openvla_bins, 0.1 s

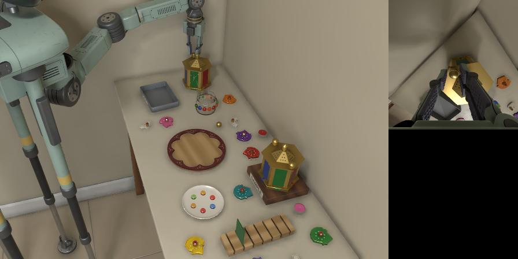R -2 -355 1715, -2 75 66, 91 28 -30, 27. Base. Camera 1775, 2 -75 -66

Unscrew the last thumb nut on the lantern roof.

128 129 128 128 163 158 58 128 128 128
